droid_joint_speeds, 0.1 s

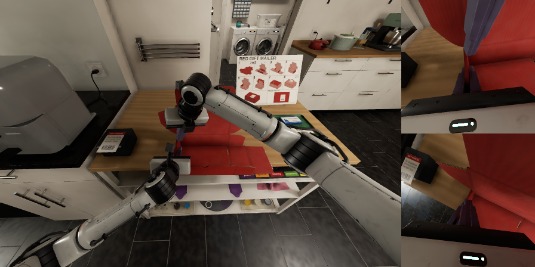R joints 68 5 -63 85 56 -90 51, 521 84 975, 26 29 -92, 33 -92 -20, 0. L joints 19 24 -54 119 -21 -78 59, 520 99 897, 86 0 -50, 0 -100 0, 9. Torso joints 392. Base. Head 0 45. Camera 151 -1 1364, 71 0 -70, 0 -100 0

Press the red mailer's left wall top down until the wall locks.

[0.00, -0.01, -0.01, -0.02, -0.01, 0.01, 0.00, 1.00, 0.00, 0.01, 0.00, 0.00, 0.01, 0.01, 0.00, 0.99, 0.000, 0.000, 0.000, 0.00, 0.00, 0.00]
